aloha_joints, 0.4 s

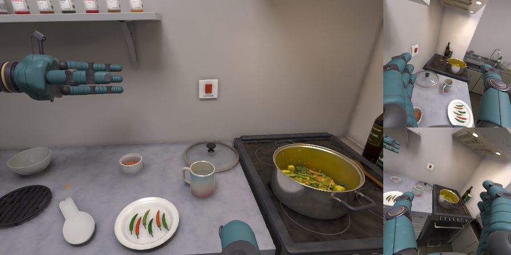R joints 27 23 3 138 101 65 -109, 630 -92 400, 64 77 -7, 72 -55 42, 202, tips 0 -119 232, 37 116 235, 0 116 235, -37 116 235. L joints 57 21 -13 122 91 83 -58, 552 569 376, 95 -31 -7, -29 -93 24, 202, tips 0 120 232, 37 -117 234, 0 -117 234, -37 -117 234. Torso joints 218. Camera 453 -116 527, 43 79 -44, 87 -48 -2
[0.992, 0.362, -0.227, 2.138, 1.585, 1.443, -1.006, 1.00, 0.000, 0.120, 0.232, 0.037, -0.117, 0.234, 0.000, -0.117, 0.234, -0.037, -0.117, 0.234, 0.463, 0.397, 0.054, 2.408, 1.759, 1.130, -1.894, 1.00, 0.000, -0.119, 0.232, 0.037, 0.116, 0.235, 0.000, 0.116, 0.235, -0.037, 0.116, 0.235, 0.218]

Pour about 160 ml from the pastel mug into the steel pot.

[0.982, 0.367, -0.226, 2.134, 1.581, 1.425, -1.012, 0.93, 0.000, 0.107, 0.232, 0.037, -0.105, 0.235, 0.000, -0.105, 0.235, -0.037, -0.105, 0.235, 0.463, 0.395, 0.054, 2.407, 1.759, 1.127, -1.891, 1.00, 0.000, -0.119, 0.232, 0.037, 0.116, 0.235, 0.000, 0.116, 0.235, -0.037, 0.116, 0.235, 0.218]
